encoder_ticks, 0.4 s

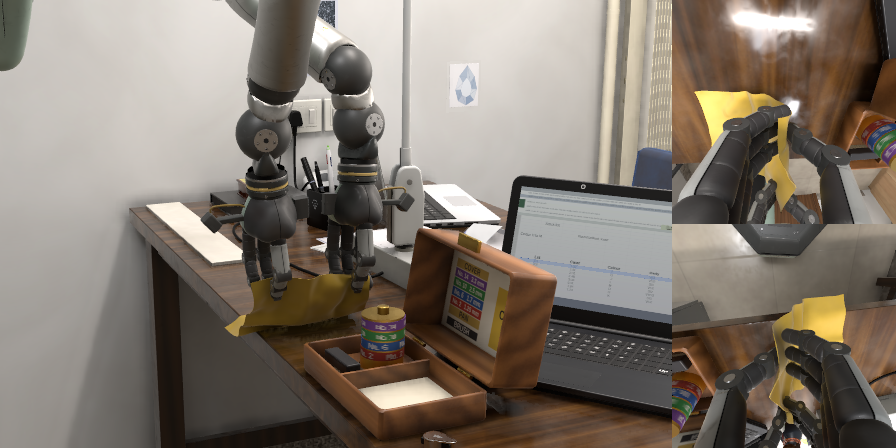R joints 87 17 -126 103 -46 -15 76, 442 -47 81, 8 12 -99, -10 99 11, 0, tips 0 -8 144, 23 7 146, 0 9 146, -23 8 146. L joints 83 -6 -127 55 -50 19 -106, 568 -37 77, -6 -11 -99, 9 -99 10, 0, tips 0 8 145, 23 -2 146, 0 -8 148, -23 -2 146. Torso joints 830. Base. Camera 113 -1430 529, 28 93 -24, 96 -29 0
3034,2241,612,3219,1520,1882,2915,0,0,-8,144,23,7,146,0,9,146,-23,8,146,2991,1983,603,2677,1474,2263,842,0,0,8,145,23,-2,146,0,-8,148,-23,-2,146,830,0,0,2048

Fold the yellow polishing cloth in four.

3029,2163,624,3183,1449,1885,2976,0,0,-7,143,23,6,146,0,7,146,-23,9,146,2997,2056,622,2751,1511,2236,831,0,0,3,143,23,-2,146,0,-2,146,-23,-2,146,830,0,0,2048
